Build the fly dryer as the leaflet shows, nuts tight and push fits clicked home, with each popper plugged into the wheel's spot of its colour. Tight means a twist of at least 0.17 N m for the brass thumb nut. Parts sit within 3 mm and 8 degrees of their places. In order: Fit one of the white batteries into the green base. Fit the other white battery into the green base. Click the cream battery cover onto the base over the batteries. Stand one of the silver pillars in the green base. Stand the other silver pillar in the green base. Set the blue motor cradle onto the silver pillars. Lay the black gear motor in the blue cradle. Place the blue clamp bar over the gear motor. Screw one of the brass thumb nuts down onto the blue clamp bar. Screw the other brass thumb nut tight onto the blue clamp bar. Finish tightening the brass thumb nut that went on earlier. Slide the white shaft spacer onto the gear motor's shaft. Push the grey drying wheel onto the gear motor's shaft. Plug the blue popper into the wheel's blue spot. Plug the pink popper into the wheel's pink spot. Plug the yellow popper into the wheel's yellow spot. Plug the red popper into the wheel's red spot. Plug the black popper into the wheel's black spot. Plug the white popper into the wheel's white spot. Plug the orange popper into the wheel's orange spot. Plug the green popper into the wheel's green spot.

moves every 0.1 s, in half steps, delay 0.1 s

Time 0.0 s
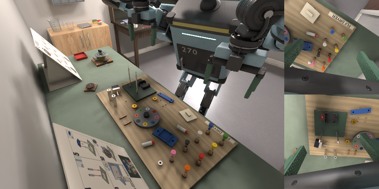C540 R499561414501600500578499437111e461521480 L563571340500600500578500437110e639529335

hold
B500500495
B500500481
B499499463
B498499448
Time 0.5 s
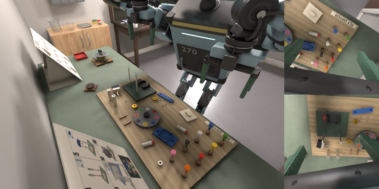C540 R498561418501600500575500434111e461521483 L558571341499600500575501434110e636529334

B498498440
B499498439
B499499444
B499500454
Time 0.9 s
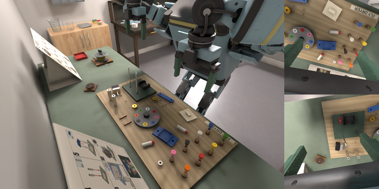C540 R490561437501600500562499422111e466521507 L536571351500600500562500422110e613529330

B499500470
B499499488
hold
hold
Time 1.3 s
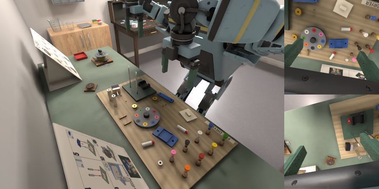C540 R489561446501600500556499417111e471521520 L527571356500600500556500417110e599529329

hold
hold
hold
R490504529 L503516495500482500460
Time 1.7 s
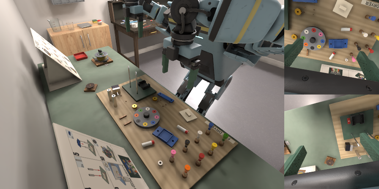C540 R489561445501600500556499417111e470521519 L528571356500600500556500417110e600529329

R478510560 L510534488500460500460
R470526583 L514550483500442500460
R465542597500502500500e510550602 L516560479500430500460
R463552600e519554606 L518566476500422500460
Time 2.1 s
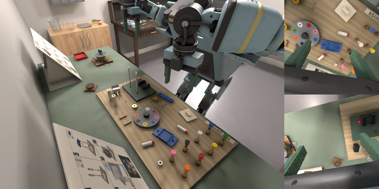C540 R483565459501600500556499417111e470527531 L530580353499600500581500441073e602532328

R466550592 L520568477500420500464
R473538573502500501500 L519568479500422500500e522518493
R482526553 L517570478501420498500e519518493
R491512528 L515568477500420500500e516520494
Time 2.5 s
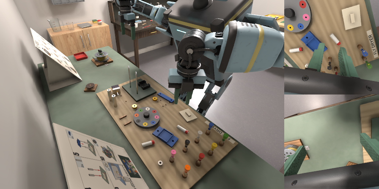C540 R477575478500600499556499417111e475539551 L534595348500600500600500497030e608537325

L516568479500422500500
L514566483500426500500
R499500497 L513562484500430500500
L508548491500444500500
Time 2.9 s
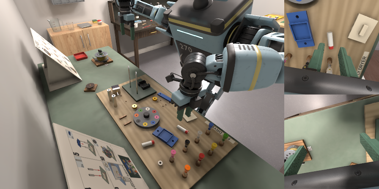C540 R476576480500600500556500417111e476541555 L537610343500600500585500553030e611542324

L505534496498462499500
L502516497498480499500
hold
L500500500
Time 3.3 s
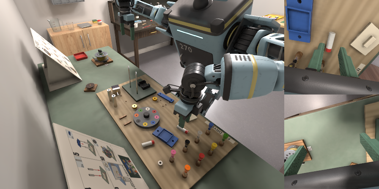C540 R476576480500600500556500417111e476541555 L538616342500600500569500573030e611546323

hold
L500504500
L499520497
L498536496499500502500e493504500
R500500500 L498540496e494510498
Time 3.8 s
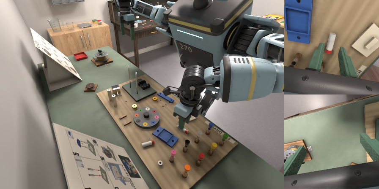C540 R476576480500600500556500417111e476541555 L538619342500600500569500573030e611547323

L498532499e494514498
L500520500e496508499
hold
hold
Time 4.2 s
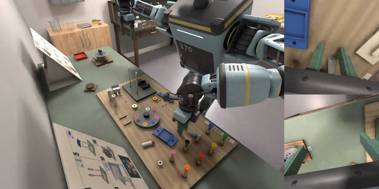C540 R476576480500600500556500417111e476540555 L537625342500600499569501573030e610548323

hold
L500478500
L500460500
L500458500
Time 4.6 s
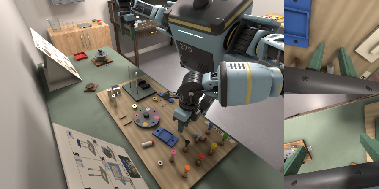C540 R476576480500600500556500417111e476540555 L537622342499600499569501573030e610548323

L500466500
L498480499
hold
L500500500
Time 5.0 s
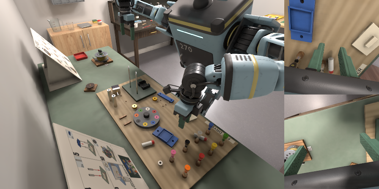C540 R476576480500600500556500417111e476540555 L537616341500600499569501572030e611546323

hold
L498500499500504500500
L486498493500522500500
L470496487500546500500e473490504
L454492482500568500500
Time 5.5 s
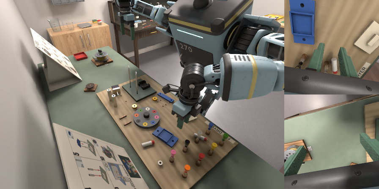C540 R476576480500600500556500417111e476540555 L535615340500600499577501564030e610546323

L446488477500584500500
L443486474500590500500
L444488475500592500500e451500509
L444490475500592500500e447500511
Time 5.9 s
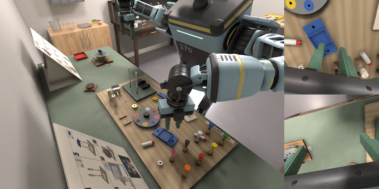C540 R476576480500600500556500417111e476541554 L523613336500600500600500505030e601545324

L444494475500592500500e446504513
L447502475500592500500e449512512
L449506476500590500500e452512514
L450514477500590500500
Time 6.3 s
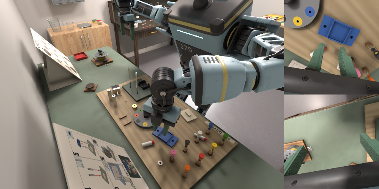C540 R476576480500600500556500417111e476541555 L511612330500600500580500440030e590546327

L455522480500586500500
L465522484499568502500
L476518489499546502500
L487510494499526502500
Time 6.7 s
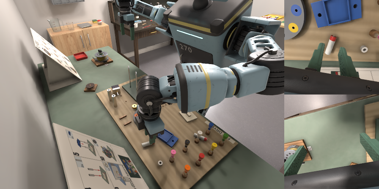C540 R476576480500600500556500417111e476541554 L502616327500600501534500406030e580551330

hold
hold
hold
L501516503500498500500
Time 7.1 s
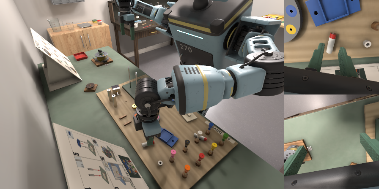C540 R476576480500600500556500417111e476541554 L501617326500600500527500404030e578552331

L501534503e499506502
L501538503500498500500e499508502
L499530502e497512501
L502520501
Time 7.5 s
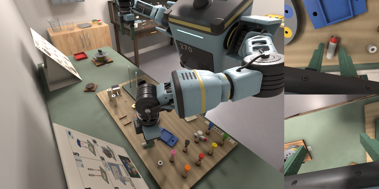C540 R476576480500600500556500417111e476540555 L501623327500600500529500404030e578553331

hold
hold
hold
L500500500500500500470
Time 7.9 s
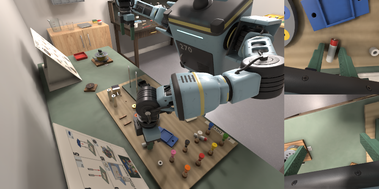C540 R476576480500600500556500417111e476541555 L501625327500600500529500404030e578555331

hold
hold
hold
L501496498
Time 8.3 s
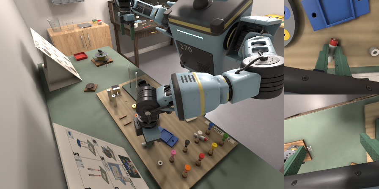C540 R476576480500600500556500417111e476541555 L501625327499600500529500404013e578555331

L506482499
L510468499
L522472500
L528482497501502498500
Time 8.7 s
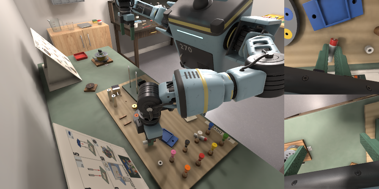C540 R476576480500600500556500417111e476541555 L503621326499600500529500404013e579553330

L519492496
hold
hold
L499500502
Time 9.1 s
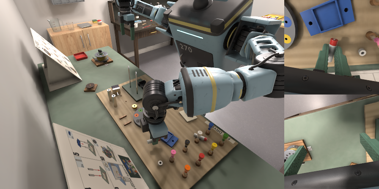C540 R476576480500600500556500417111e476541555 L507619326500600500528500404013e583552329

L502502501
L500512500
L500524500
L500528500
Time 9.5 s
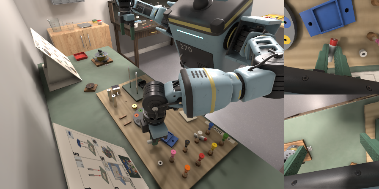C540 R476576480500600500556500417111e476541555 L507621326500600500528500404013e583552329

L500526500
hold
L500504500
hold
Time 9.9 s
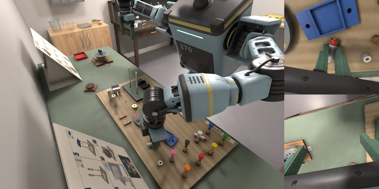C540 R476576480500600500556500417111e476541555 L507625326500600500528500404013e583555329

hold
L500502500498500499510
L500502500498500499506
L500500500500500500500
hold
L500492500
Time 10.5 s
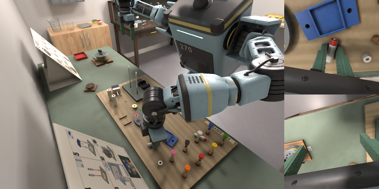C540 R476576480500600500556500417111e476541555 L507625326500600500528500404019e583555329

L498478499
L498472499
L500474500
L500480500
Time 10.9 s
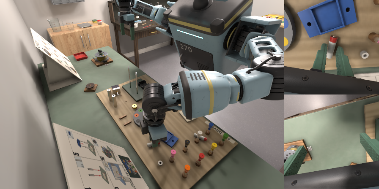C540 R476576480500600500556500417111e476541555 L506621326500600500528500404019e583553329

hold
hold
hold
L500500500500522500511e497496501
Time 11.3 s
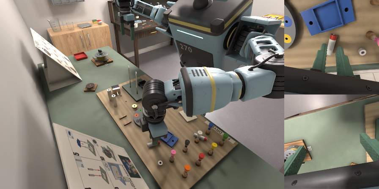C540 R476576480500600500556500417111e476541555 L506619326500600500528500404019e583552329

L500500500500548500500
L499498502500570500500
L500498500502584501500e503500499
L500500500501588498500
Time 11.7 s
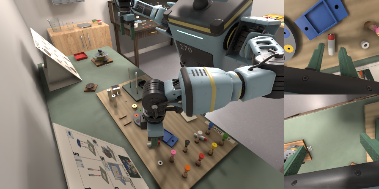C540 R476576480500600500556500417111e476541554 L506619326500600500495500400030e583552329

L500500500501590498500
L500500500500592500500e503500499
L500496500502590501500
L500498500500590500500
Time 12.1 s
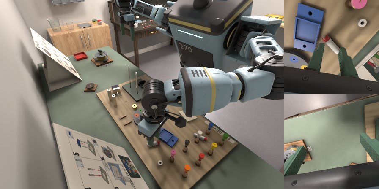C540 R476576480500600500556500417111e476540555 L506619326500600500433500426030e583553329

L500500500500592500500
L500498500500592500500e503498499
L500498500500590500500
L500498500500590500500
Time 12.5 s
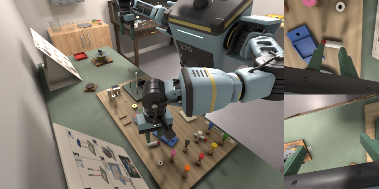C540 R476576480500600500556500417111e476541555 L507618326500600500401500487030e584553329

L500500500501592498500
L500498500501590498500e497500501
L500498500502590501500
L500498500502588501500
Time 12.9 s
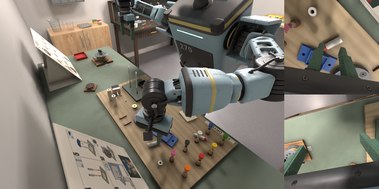C540 R476576480500600500556500417111e476541555 L507618326501600500416501554030e583554328

L500498500500584500500e500500500
L500498500500568500500
L500498500500548500500
L500500500500524500500
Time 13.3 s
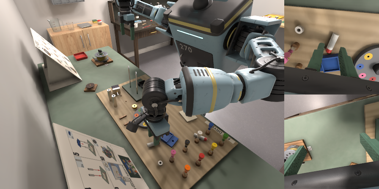C540 R476576480500600500556500417111e476541555 L506617326500600500462500593030e584555328

hold
hold
L500516500
L500532500502500501500
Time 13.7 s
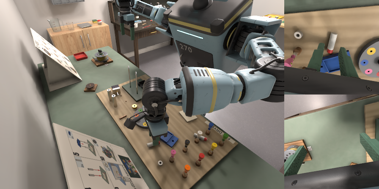C540 R476576480500600500556500417111e476541555 L506617326500600500472500596030e584555328

L500536500
L500528500
L499516502
hold
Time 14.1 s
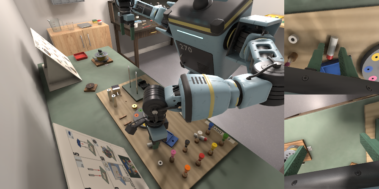C540 R476576480500600500556500417111e476541555 L506624326500600500472500596030e584558328

hold
hold
L500498500500500500470
hold
L500500500
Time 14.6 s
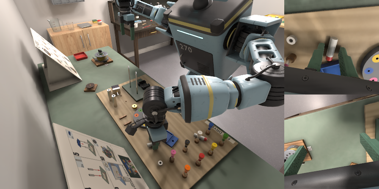C540 R476576480500600500556500417111e476541555 L506625326500600500472500596030e584559328

hold
hold
hold
hold
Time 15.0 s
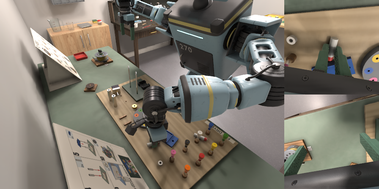C540 R476576480500600500556500417111e476541555 L506625326500600500472500596013e584559328

hold
L501484503500498500500e497484501
L500458507500494500500
L497434519499484502500
L495422533498472503500
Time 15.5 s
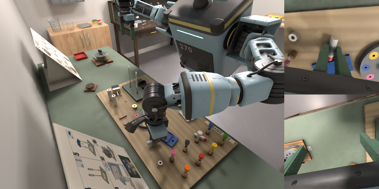C540 R476576480500600500556500417111e476541555 L506620327499600500470500595013e584556328

L493410543498464503500
L492402552498456503500e497448508
L491402561499450504500e494444513
L493408569499448504500e489444517
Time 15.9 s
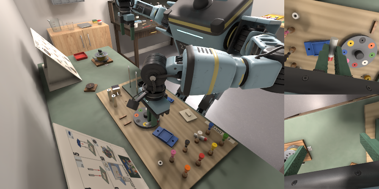C540 R476576480500600500556500417111e476540555 L505601336497600498446500584013e584546329

L492420581499446504500
L486430594500444507500
L486454606502444508500
L487470611502446508500e465464532
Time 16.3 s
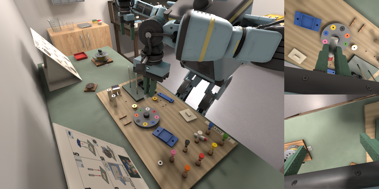C540 R476576480500600500556500417111e476541555 L503583354493600496417497555013e581536333

L488488617502448508500e459466537
L488506617502448508500e454472541
L488526614504446508500
L488542607504446508500
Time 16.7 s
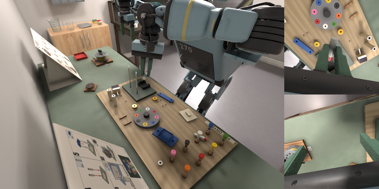C540 R476576480500600500556500417111e476541555 L500580380489599493402491518013e572528341

L487560599503446509500
L490572589505446511500e449506545
L492584578505448511500
L494588568505452511500
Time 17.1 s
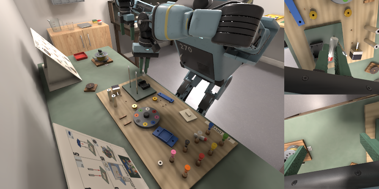C540 R476576480500600500556500417111e476541555 L498592402486599490404484476013e559529352

L494578556506460509500
L495558540506470506500
L499534523502482504500
L501514510
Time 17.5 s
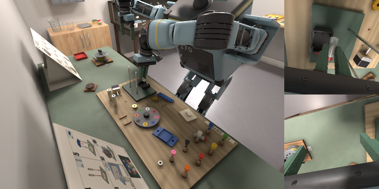C540 R476576480500600500556500417111e476541555 L496609414483598489417480448013e550535360

L499502502
hold
hold
L500516500e498500503
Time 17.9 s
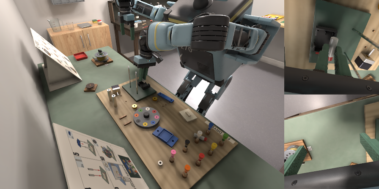C540 R476576480500600500556500417111e476541555 L496611416483598489419479446013e549536361

L500532500
L500526500
L500514500502500501500
L503508499
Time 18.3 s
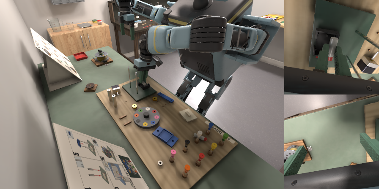C540 R476576480500600500556500417111e476541555 L496616416483598489419479446013e548538361

L503506499
L500508500
L500512500
L500508500
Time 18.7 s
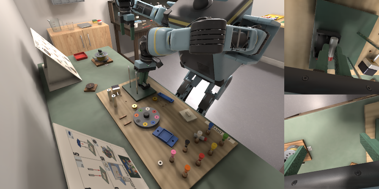C540 R476576480500600500556500417111e476541555 L497617416482598489419479445013e548539361

hold
hold
L499506502
L499510502
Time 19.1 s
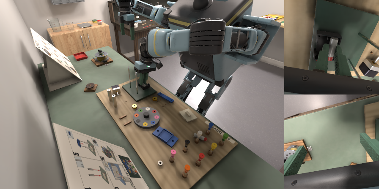C540 R476576480500600500556500417111e476541555 L497619416482598489419479446013e548539361

L499512502
L500516500
L500520500
L499518502
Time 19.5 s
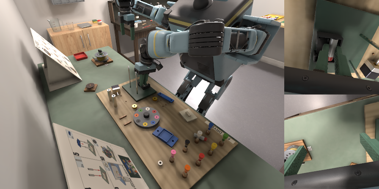C540 R476576480500600500556500417111e476541555 L497620416482598489419479446013e547541361

L499520502
hold
L500522500
L500520500
L500512500
L500504500
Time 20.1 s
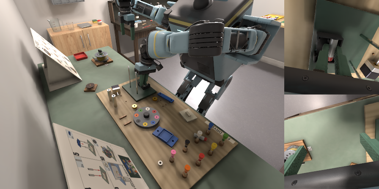C540 R476576480500600500556500417111e476541555 L497621416481598489419478446013e547541361

hold
hold
hold
hold
L499504502500500500510
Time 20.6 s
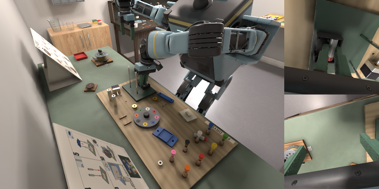C540 R476576480500600500556500417111e476541555 L497621416482598489419479446013e547541361

L500504500500500500506
hold
hold
L500498500
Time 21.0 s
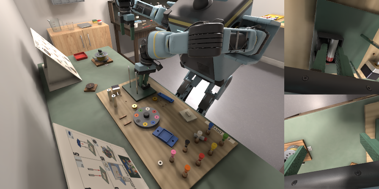C540 R476576480500600500556500417111e476541555 L497621416482598489419479446019e547541361

L502484501
L505468503e505476503
L505464503
L505470503
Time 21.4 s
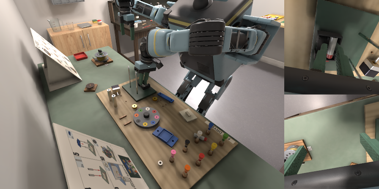C540 R476576480500600500556500417111e476541555 L497617416482598489419479446019e548539361

L503484502
L500494500
hold
hold
